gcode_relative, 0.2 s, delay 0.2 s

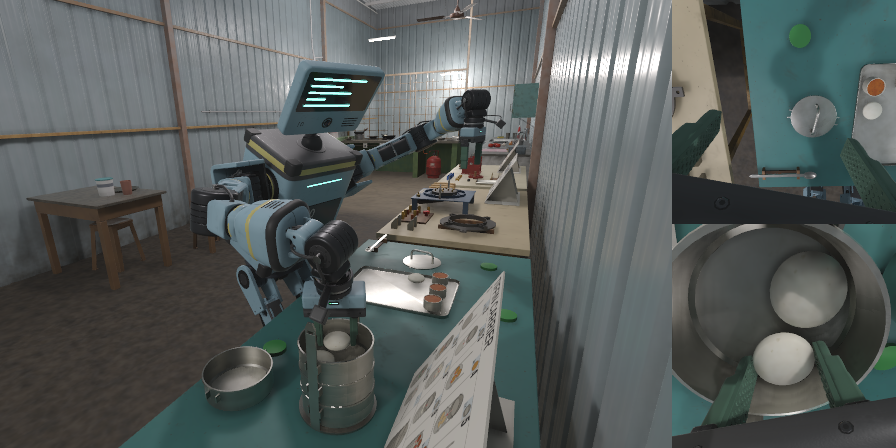R 574 -431 124, -12 17 -98, -79 -62 -1, 52. L 499 390 365, -1 0 -100, 0 -100 0, 110. Base. Camera 986 -897 534, -63 72 -28, 76 65 -3

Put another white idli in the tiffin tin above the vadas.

T1 G91 G1 X0.1 Y-0.1 Z-0.6 A0.0 B0.0 C0.0 S50.3
